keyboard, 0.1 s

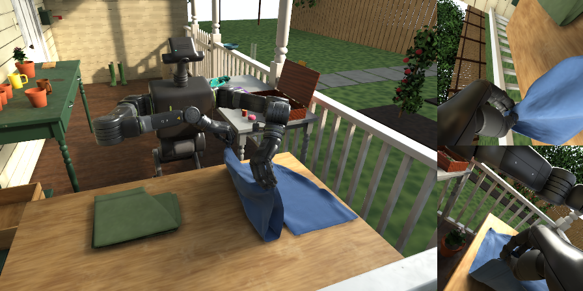R 31 605 1082, 28 96 8, 93 -29 24, 0, tips 15 54 119, 28 55 125, 2 59 126, -13 50 122, -28 52 109. L 153 534 698, 29 87 -39, 80 0 60, 0, tips 18 -45 122, 22 -58 126, 4 -54 125, -12 -50 122, -27 -52 109. Base. Camera 756, 0 50 87, 100 0 0

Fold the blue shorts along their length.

R> d8 r2 w3 L> d12 r3 w4
